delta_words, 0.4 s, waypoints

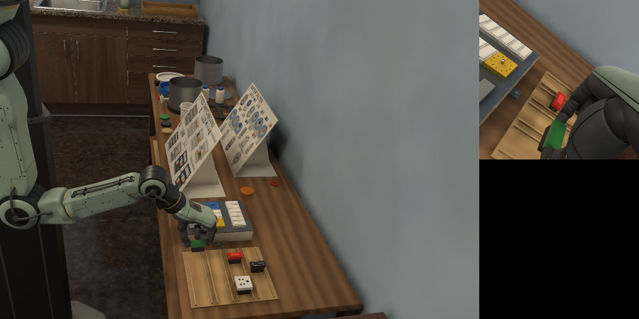R -26 833 958, 4 100 0, 97 -4 23, 23, tips 20 27 148, 20 85 150, 8 52 80, -13 49 72. Base. Camera 927, 6 49 87, 99 -12 0

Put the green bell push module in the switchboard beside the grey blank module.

R left 10 up 22 away 79 tipaway 0 close 15t501519496i502482496m500501496r500502496 B500500500
